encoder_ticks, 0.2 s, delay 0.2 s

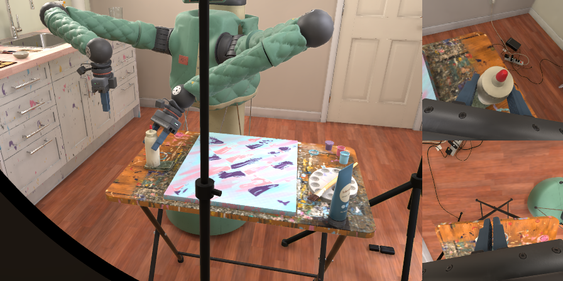R joints 109 24 -103 102 -75 81 -45, 724 45 193, 0 0 -100, -86 -51 0, 5. L joints -53 126 37 132 37 -43 88, 708 242 92, 68 -20 -71, -28 -96 0, 49. Torso joints 483. Camera 1556 1085 667, -74 -51 -43, -57 82 0
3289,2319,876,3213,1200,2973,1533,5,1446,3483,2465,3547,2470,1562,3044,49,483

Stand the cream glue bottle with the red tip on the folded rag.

3288,2319,876,3213,1200,2974,1533,7,1446,3482,2464,3547,2469,1562,3044,75,483
